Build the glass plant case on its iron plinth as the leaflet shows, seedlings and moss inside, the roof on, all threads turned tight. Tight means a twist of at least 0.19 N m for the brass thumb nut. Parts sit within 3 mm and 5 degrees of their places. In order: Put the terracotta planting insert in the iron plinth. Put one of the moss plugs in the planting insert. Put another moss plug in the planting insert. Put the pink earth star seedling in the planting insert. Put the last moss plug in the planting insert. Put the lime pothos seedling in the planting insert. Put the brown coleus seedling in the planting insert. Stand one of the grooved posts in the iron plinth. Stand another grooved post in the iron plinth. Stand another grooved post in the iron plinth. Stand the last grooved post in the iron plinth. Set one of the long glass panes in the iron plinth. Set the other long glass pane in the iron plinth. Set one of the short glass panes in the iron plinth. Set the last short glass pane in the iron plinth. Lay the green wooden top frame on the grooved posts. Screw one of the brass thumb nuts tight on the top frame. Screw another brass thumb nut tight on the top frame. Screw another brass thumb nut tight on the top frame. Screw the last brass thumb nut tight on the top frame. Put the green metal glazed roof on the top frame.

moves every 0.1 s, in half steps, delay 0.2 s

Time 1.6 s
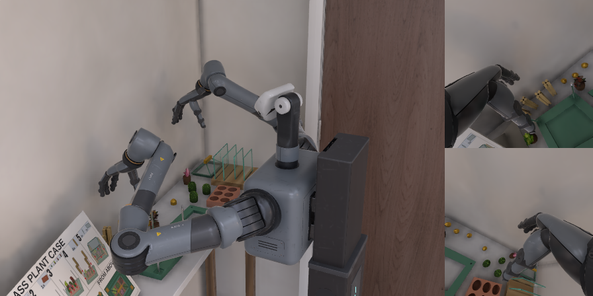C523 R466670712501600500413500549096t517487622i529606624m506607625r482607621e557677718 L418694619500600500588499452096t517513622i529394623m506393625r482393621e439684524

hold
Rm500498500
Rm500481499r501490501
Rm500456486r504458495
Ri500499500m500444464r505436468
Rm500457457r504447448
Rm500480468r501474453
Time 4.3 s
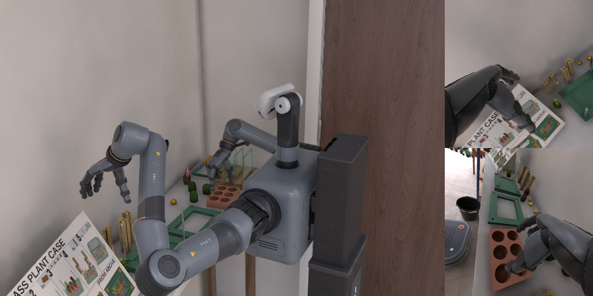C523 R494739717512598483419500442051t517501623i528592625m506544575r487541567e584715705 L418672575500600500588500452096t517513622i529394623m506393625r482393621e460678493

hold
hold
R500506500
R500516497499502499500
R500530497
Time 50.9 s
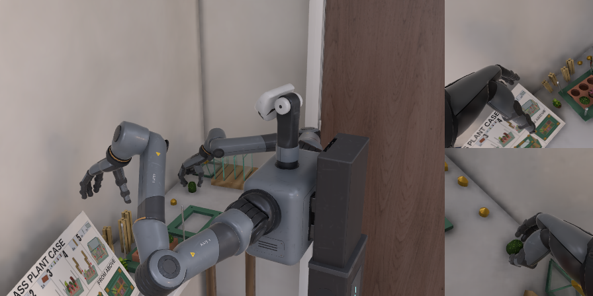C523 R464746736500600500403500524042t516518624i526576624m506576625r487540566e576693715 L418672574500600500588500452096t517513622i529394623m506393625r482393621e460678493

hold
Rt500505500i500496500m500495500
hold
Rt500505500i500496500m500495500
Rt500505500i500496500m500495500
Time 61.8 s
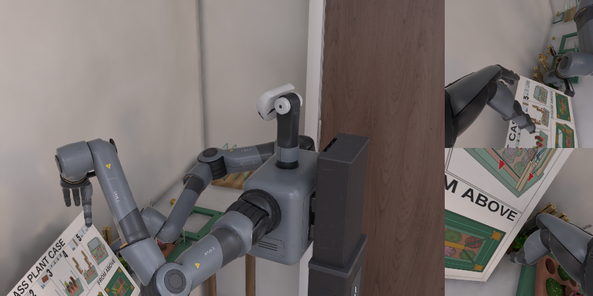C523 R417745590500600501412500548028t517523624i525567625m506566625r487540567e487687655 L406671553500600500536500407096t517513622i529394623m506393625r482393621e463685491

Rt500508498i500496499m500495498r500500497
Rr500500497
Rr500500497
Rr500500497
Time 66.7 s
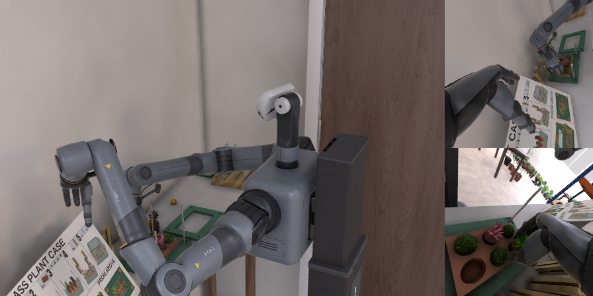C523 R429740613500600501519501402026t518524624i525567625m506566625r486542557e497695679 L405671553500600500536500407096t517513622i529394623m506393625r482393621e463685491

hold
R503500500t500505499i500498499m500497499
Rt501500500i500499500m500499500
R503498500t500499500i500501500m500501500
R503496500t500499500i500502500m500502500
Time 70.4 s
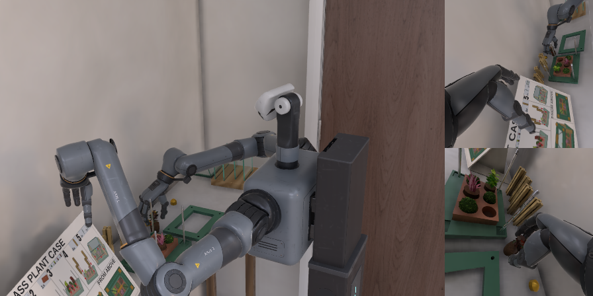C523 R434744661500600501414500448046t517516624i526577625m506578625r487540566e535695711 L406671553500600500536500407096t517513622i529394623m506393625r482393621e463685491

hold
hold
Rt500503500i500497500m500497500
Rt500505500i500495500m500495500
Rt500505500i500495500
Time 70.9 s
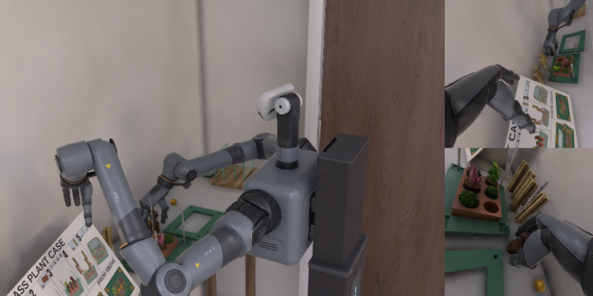C523 R434745661500600501414501449046t517516624i526577625m506578625r487540566e535696711 L406671553500600500536500407096t517513622i529394623m506393625r482393621e463685491

Rt500505500i499495500m500495500
Rt500505500i499495500m500495500
Ri499495500m500495500
Rt500505500i499494500m500495500
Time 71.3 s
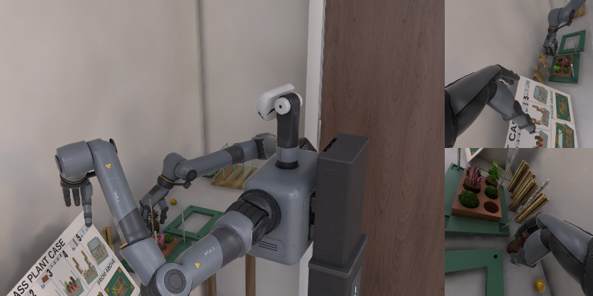C523 R434745661500600501414501449034t517521624i526571625m506572625r487540566e535696711 L406671553500600500536500407096t517513622i529394623m506393625r482393621e463685491

Rt500500499i500499500m500495500
Rt500501500i500498500m500499500
Rt501506499i500497499m500499499r500500499
Rt501509499i500496499m500499499r500500497
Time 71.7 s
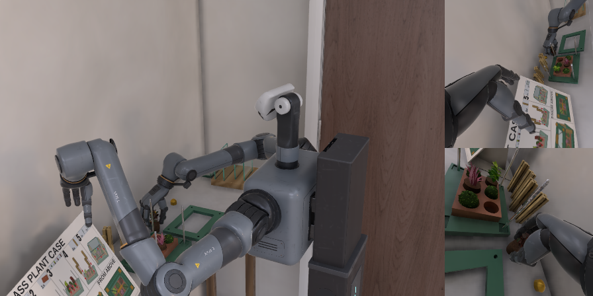C523 R434745661500600501414501449029t516522624i525568625m506567625r487540566e535696711 L406671553500600500536500407096t517513622i529394623m506393625r482393621e463685491

Rt501508499i500497499
Ri500496499m500497499r500500497
Rr500500497
hold
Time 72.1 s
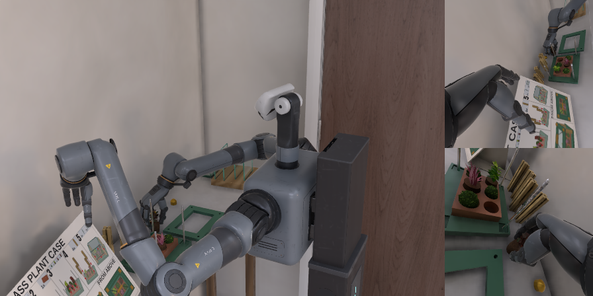C523 R434745661500600501414501449027t517524624i525568625m506568624r487540563e535696711 L406671553500600500536500407096t517513622i529394623m506393625r482393621e463685491

Rr500500497
Rt501507498r500501498
R500496500r500501498
R500478500t500508498e501484504
R501456501i500495499r500501498e500476506
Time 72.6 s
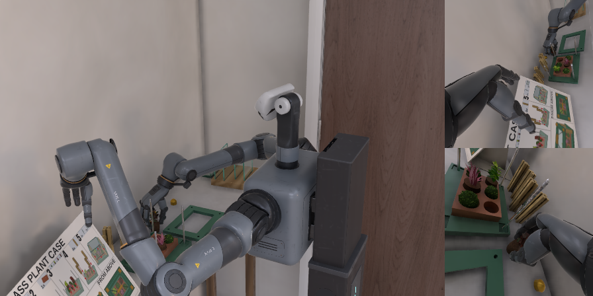C523 R434745661500600501414501449027t517524623i525568625m506568624r487541560e535696711 L406671553500600500536500407096t517513622i529394623m506393625r482393621e463685491

R503428500e498466507
R501404499t501508499m500496499e497454508
R500388497
R502386490500502500500r500501499
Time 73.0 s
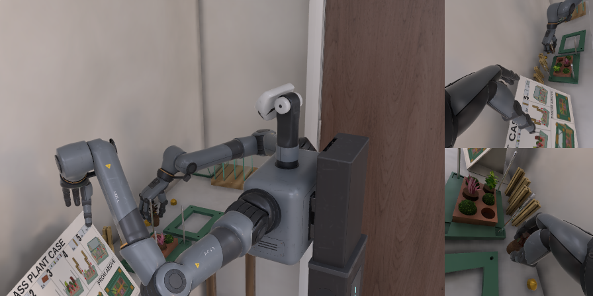C523 R434733661500600501414500449027t516524623i525567625m506568624r487542558e535688713 L406671553500600500536500407096t517513622i529394623m506393625r482393621e463685491

R504390478500508500500t501509498
R506400462500514500500
R512424438500522500500
R516454422501528499500
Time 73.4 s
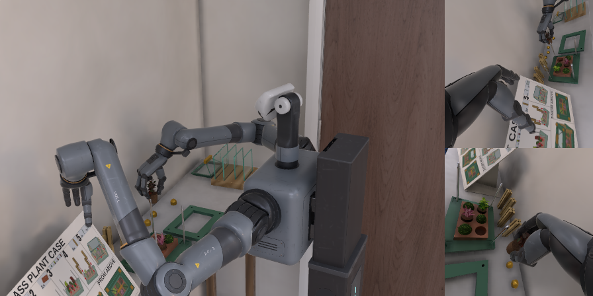C523 R435709657500600501412500453027t516524624i525567625m506567624r486543557e531679712 L406671553500600500536500407096t517513622i529394623m506393625r482393621e463685491

R515502417501530499500
R512544423500528500500
R509578441499522501500
R508596464499514501500
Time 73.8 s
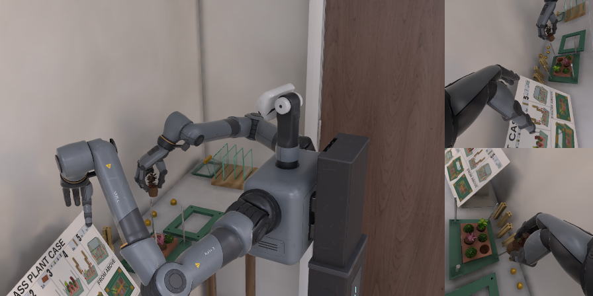C523 R438703641500600502404501472027t516525623i525567625m506567624r486543557e523678708 L406671552500600500536500407096t517513622i529394623m506393625r482393621e463685491

R505600482500508500500e498544494
R503592492
R502568496
R500546500
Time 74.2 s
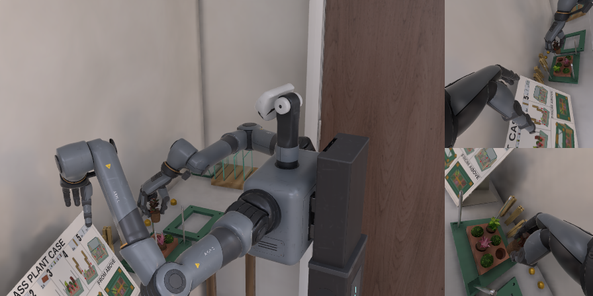C523 R439723633500600502402500482027t516525623i525567625m506567624r486543557e521687707 L406671553500600500536500407096t517513622i529394623m506393625r482393621e463685491

R500524500
R500506500499500501500
hold
hold
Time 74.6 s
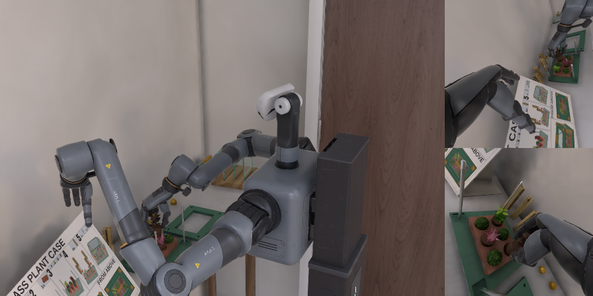C523 R439732633500600502402500481027t516525623i525567625m506567624r486543557e522691706 L406671553500600500536500407096t517513622i529394623m506393625r482393621e463685491

R500504500
R500512500
R500518500
R500522500500502500500
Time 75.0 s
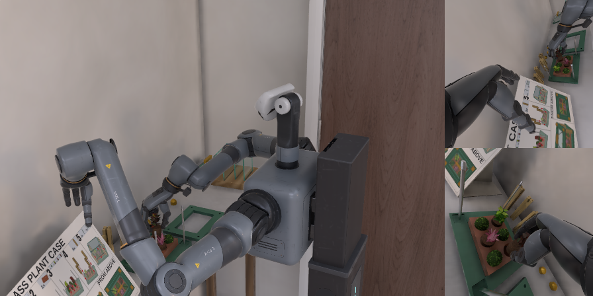C523 R439733633500600501402500481027t516525623i525567625m506567624r486543557e522692706 L406671553500600500536500407096t517513622i529394623m506393625r482393621e463685491

R500524500
R501524499
R500516500
R500510500
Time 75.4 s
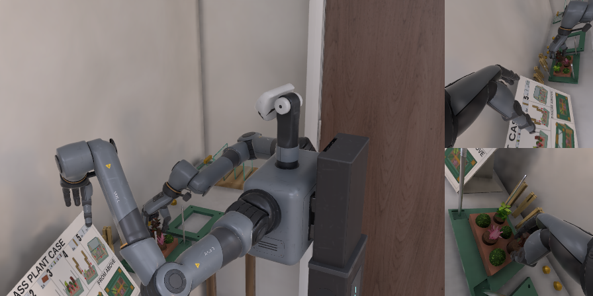C523 R439738633500600501402500482027t516525623i525567625m506567624r486543557e523694706 L406671553500600500536500407096t517513622i529394623m506393625r482393621e463685491

hold
R500502500
hold
hold
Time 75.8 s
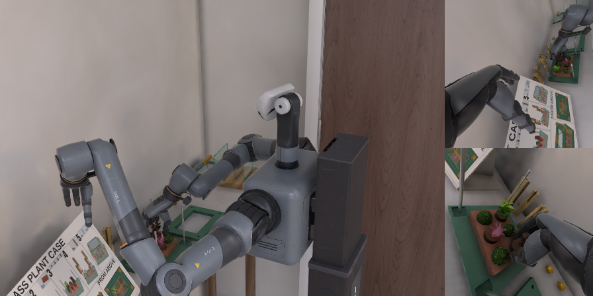C523 R439740633500600501402500482027t516525623i525567625m506567624r486543557e523695706 L406671553500600500536500407096t517513622i529394623m506393625r482393621e463685491

Rt501506499i500496499m500497499
Rt500502500i500499500m500499500
Rt500499500i500501500m500501500
Rt500499500i500501500
Rt500498500i500502500m500502500
Rt500497500i500503500m500503500
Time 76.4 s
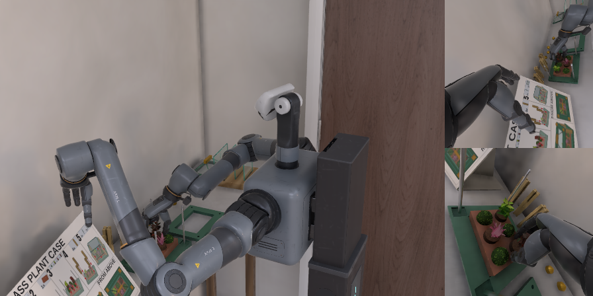C523 R439740633500600501402500482030t516523624i526569625m506569625r486543557e523695706 L406671553500600500536500407096t517513622i529394623m506393625r482393621e463685491

Rt500494500i501507500m500506500r500499501
Rt501493500r500499505
Ri500504500r500497507
Rt501496500i500501500r500498507
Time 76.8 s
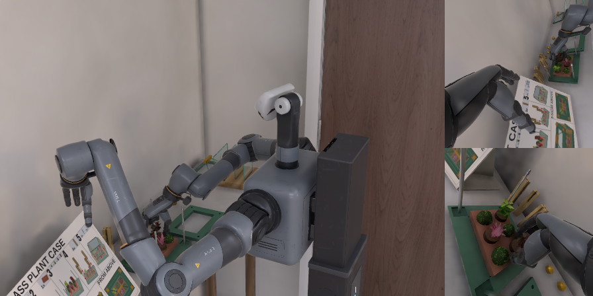C523 R439740633500600501402500482041t517518624i526575625m506574625r487542560e523695706 L406671553500600500536500407096t517513622i529394623m506393625r482393621e463685491

Rr500499505
Rt500501500r500500503
R500498500
R501490499t500502500r500500501
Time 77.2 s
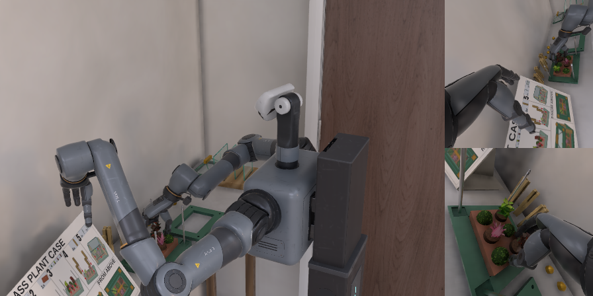C523 R439740633500600501402500482044t517515624i526576625m506575625r487540566e523695706 L406671553500600500536500407096t517513622i529394623m506393625r482393621e463685491

R501478499t500502500
R501460501
R501444501e494464505
R500432500
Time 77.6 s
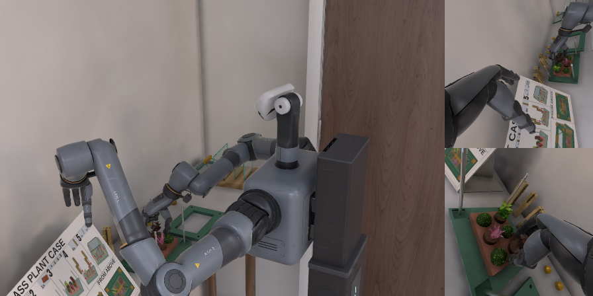C523 R439733633499600501402500482041t517518624i526576625m506575625r487540567e523693706 L406671553500600500536500407096t517513622i529394623m506393625r482393621e463685491

R500428500
R500440500
R500454500
R500474500
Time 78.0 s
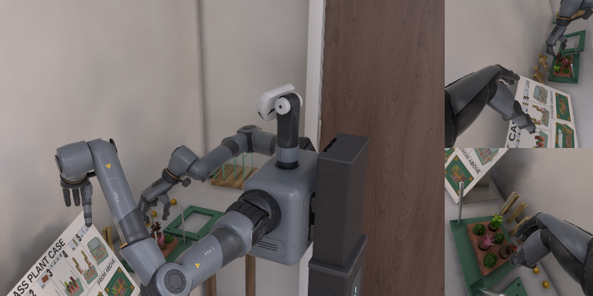C523 R439721633499600501402500482041t517518624i526576625m506575625r487540567e521685707 L406671553500600500536500407096t517513622i529394623m506393625r482393621e463685491

hold
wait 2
Ri500501500m500499499
Rt500493501i501508501m500490495
Rt500482501i502519501m500478480
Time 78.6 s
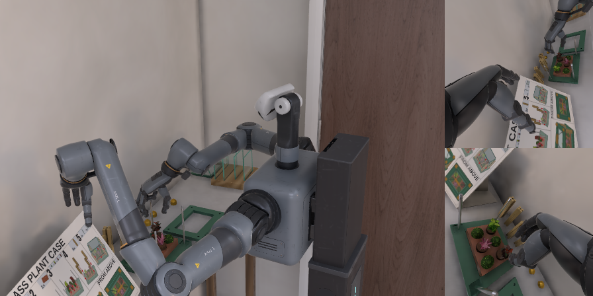C523 R439717633500600501402500482041t517518624i526576625m506574624r487540567e521684707 L406671553500600500536500407096t517513622i529394623m506393625r482393621e463685491

Rt500474499i502523500m500471462
Rt500476497i502522497m500479457
Rm500490474
Ri501506498m500499488
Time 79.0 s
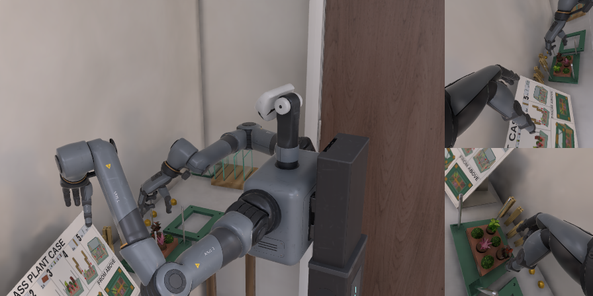C523 R439717633500600501402500482061t517495624i528599625m506545588r487540567e521684707 L406671553500600500536500407096t517513622i529394623m506393625r482393621e463685491

Ri500502500m500500496
hold
Rt500499500
hold
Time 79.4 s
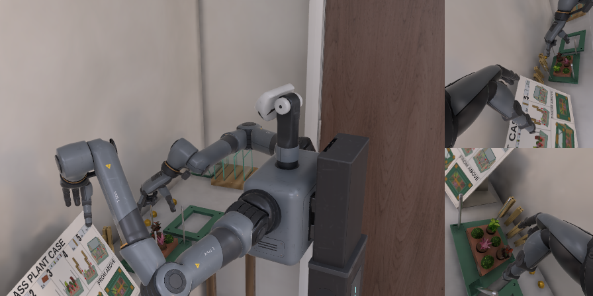C523 R439717633500600501402500482071t517488622i529606623m506544576r487540567e521684707 L406671553500600500536500407096t517513622i529394623m506393625r482393621e463685491

R497498500t500510502i499492501
R483492493500504500500t500517502i499487501
R465486485500510500500t500517502i499485501
R443486478500518500500t500513500i499487500
R422488470500524500500t500512500i499487500
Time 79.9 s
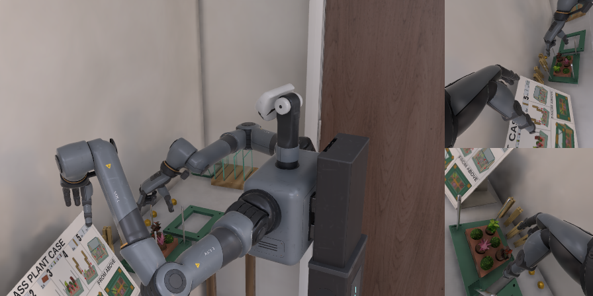C523 R435716632500600501401500486051t517501624i528593625m506544575r487540567e517683704 L406671553500600500536500407096t517513622i529394623m506393625r482393621e463685491

R410490465500528500500t500514500i499488500
R406494463500530500500t500507500i499488500
R410500465501530501500t500503500i500495500e437480420
R420504470500526503500t500501500i500495500
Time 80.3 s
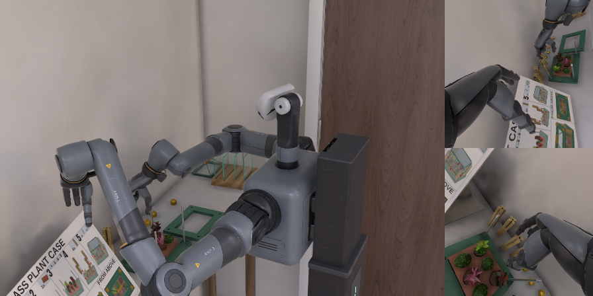C523 R419714626501600501400501503031t517514624i527580625m506544575r487540567e501681690 L406671553500600500536500407096t517513622i529394623m506393625r482393621e463685491

R439506477500520503500
R461510486500512503500t500503500
R481506493500506503500t500500499
Rt500504499i500495499m500500498r500500499
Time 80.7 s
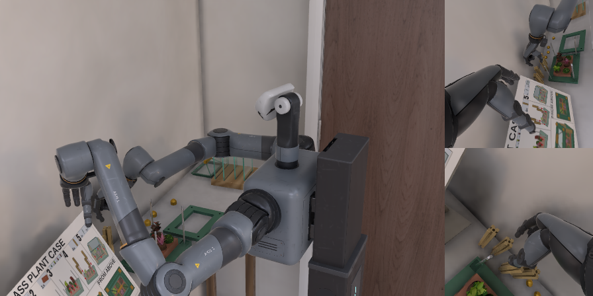C523 R403715619501600501402501520026t517516624i526574625m506544575r487540567e493678676 L405671552500600500536500407096t517513622i529394623m506393625r482393621e463685491

Rt500502500i500499500m500500499r500500501
Rt500503500i500497500r500500499
R500502500t499501500i500503500m500500501r500500501
R500514500i500502500
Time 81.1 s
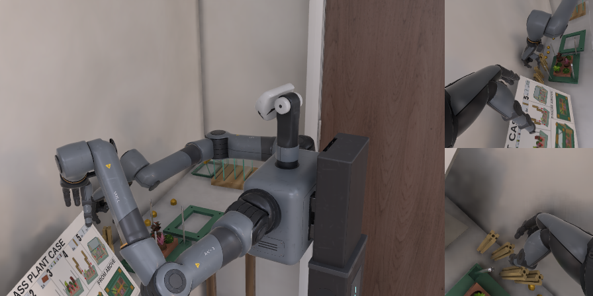C523 R402716619500600501402500522022t517519623i526571625m506544574r487540567e493679676 L406671553500600500536500407096t517513622i529394623m506393625r482393621e463685491

R500528500
R500536500
R500536500499502501500
R500530500
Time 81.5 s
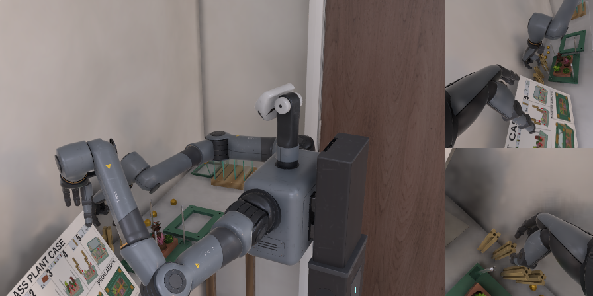C523 R402721619500600501402500522022t516520623i526573625m506544575r487540567e493681676 L406671553500600500536500407096t517513622i529394623m506393625r482393621e463685491

R500520500t501500500
hold
hold
hold
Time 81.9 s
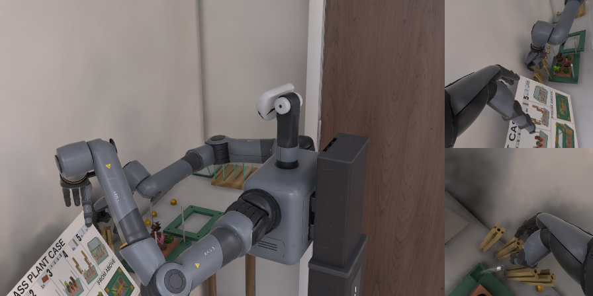C523 R402726619500600500403500523022t517520623i526573625m506544575r487540567e493684676 L406671553500600500536500407096t517513622i529394623m506393625r482393621e463685491

Rt500504500i500496500
hold
Ri500496500
Rt500503500i500496500
Rt500503500i500496500
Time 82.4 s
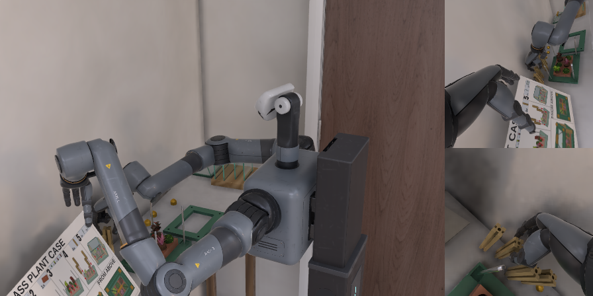C523 R402725619500600500403500523017t517524623i526569625m506544575r487540567e493684676 L406671553500600500536500407096t517513622i529394623m506393625r482393621e463685491

Ri500496500
Rt500503500i500496500
Rt500503500i500496500
Rt500503500i500496500
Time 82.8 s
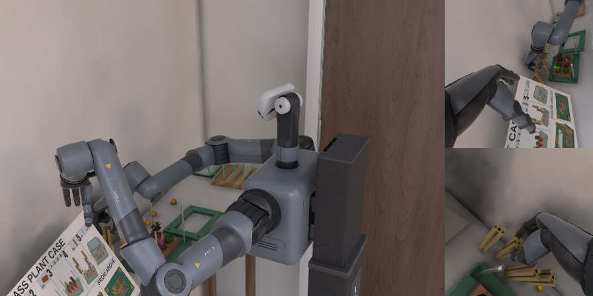C523 R402725619500600500403500523011t517527623i525564625m506544575r487540567e493684676 L406671553500600500536500407096t517513622i529394623m506393625r482393621e463685491

Rt500501500i500497499
Rt500507498i499492497m500500498r500500498
Rt501513496i499487495m500500497r500500497
Rt502515496i499487495
Rt502515496i499486495m500500497r500500497
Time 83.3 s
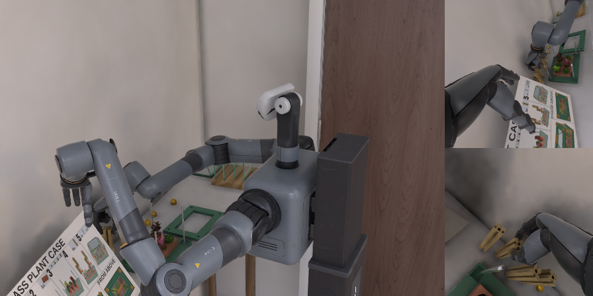C523 R402725619500600500403500523009t516528623i525562624m506544573r487540566e493684676 L406671553500600500536500407096t517513622i529394623m506393625r482393621e463685491

R501500499m500500497r500500497
Rm500500497r500500497
Rt504514497m500500497r500500497
R500488500
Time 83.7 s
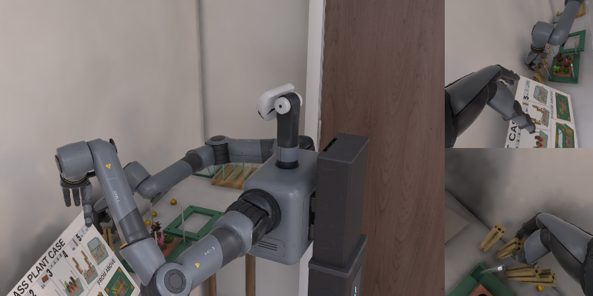C523 R402726619500600500403500523008t515528623i525562624m506544570r487540562e493684676 L406671553500600500536500407096t517513622i529394623m506393625r482393621e463685491

R500470500m500500497r500500497
R501446501
R501420501t503514496m500500497r500501498e497458500
R503402497500496500500e496448498
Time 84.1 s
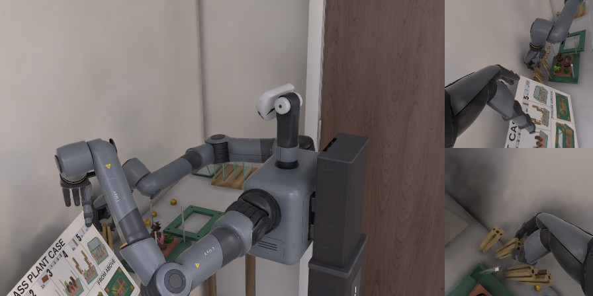C523 R402719619500600500403500523008t516528623i525562624m506544567r487540559e493681676 L405671553500600500536500407096t517513622i529394623m506393625r482393621e463685491

R509396495500490500500e500446500
R516394491501482499500m500501498r500501499e504454504
R525398486501470499500e507460507
R529414482500458500500e509466513
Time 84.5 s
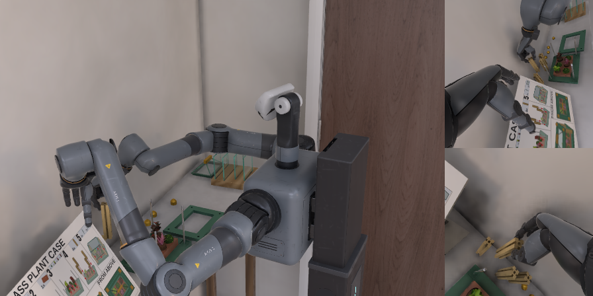C523 R404697618500600500401500515008t516529623i525562624m506544564r487541558e493670676 L405671553500600500536500407096t517513622i529394623m506393625r482393621e463685491

R528428480500448500500
R524448482499442499500
R521468481499440499500
R519484483500438497500
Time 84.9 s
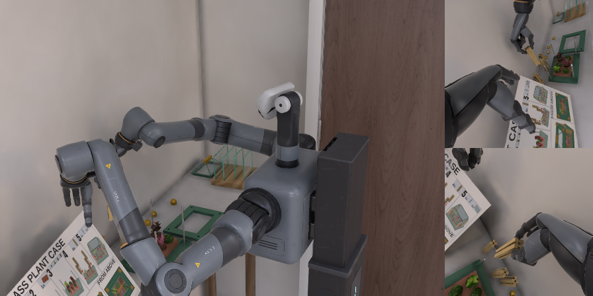C523 R409681613500600500402500478009t516529623i525562624m506545563r487542557e494665678 L406671553500600500536500407096t517513622i529394623m506393625r482393621e463685491

R518492481501438499500
R517500483500444500500
R515508487499454499500
R510516491499468499500
